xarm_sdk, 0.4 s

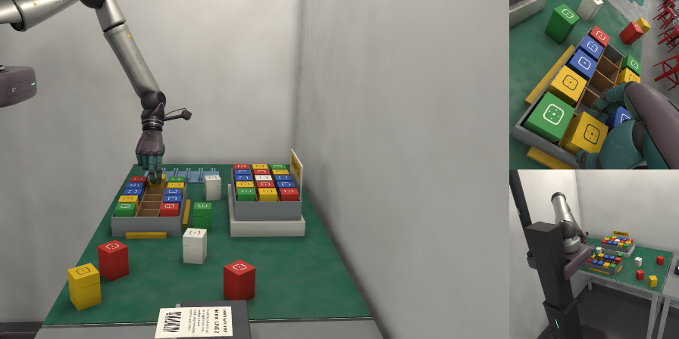R 477 116 77, 1 0 -100, 1 -100 0, 41, tips 15 19 124, 24 74 125, 6 75 125, -10 43 55, -22 42 51. Base. Camera 667 -1239 520, 7 95 -29, 100 -6 3
arm.set_servo_cartesian([477.3, 116.0, 77.3, -179.8, -0.7, 0.8])
arm.set_gripper_position(360)
arm.move_thumb(14.6, 18.8, 124.3)
arm.move_index(23.7, 74.2, 125.2)
arm.move_middle(6.0, 74.6, 125.2)
arm.move_ring(-9.7, 43.1, 55.5)
arm.move_little(-22.0, 41.8, 50.8)
base.move(0.0, 0.0, 0.0)

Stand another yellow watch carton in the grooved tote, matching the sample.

arm.set_servo_cartesian([476.5, 115.8, 70.1, -179.8, -0.7, 0.8])
arm.set_gripper_position(451)
arm.move_thumb(14.5, 14.6, 124.5)
arm.move_index(23.7, 79.0, 125.3)
arm.move_middle(6.0, 80.1, 125.5)
arm.move_ring(-9.8, 42.4, 55.6)
arm.move_little(-21.6, 41.8, 50.8)
base.move(-0.1, 0.1, 0.0)
